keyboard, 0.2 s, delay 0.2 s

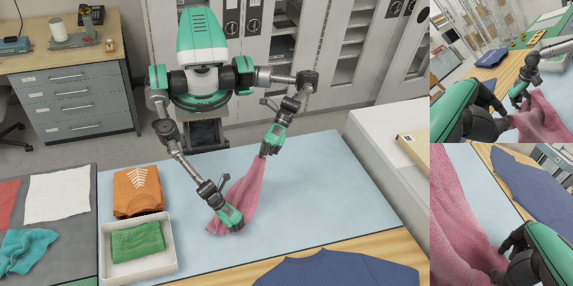R 75 1253 767, 11 99 7, 79 -4 -61, 15, tips 15 26 125, 15 68 126, 6 43 75, -10 40 66, -21 39 60. L 177 1014 933, -28 95 -14, 39 25 89, 0, tips 15 -40 123, 16 -57 124, 7 -45 63, -10 -43 56, -22 -42 51. Base. Camera 2077, 0 71 70, 100 1 0

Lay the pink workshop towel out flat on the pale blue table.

R> f1 x1
